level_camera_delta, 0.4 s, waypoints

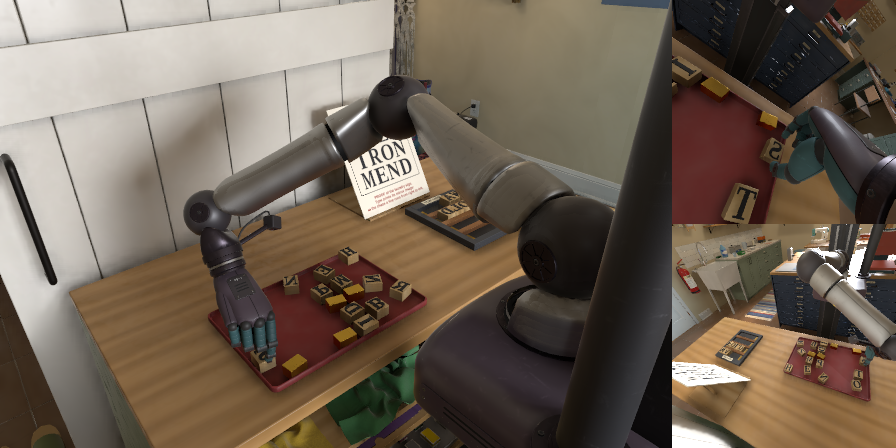R -146 590 641, 0 100 -1, 56 -1 -83, 26, tips 15 18 125, 15 75 125, 7 44 74, -10 40 66, -21 39 60. Base. Camera 636, -2 49 87, 100 3 0

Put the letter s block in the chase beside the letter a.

R501505501500500500499t500501499m500500499r500500500l500500500 B500500500
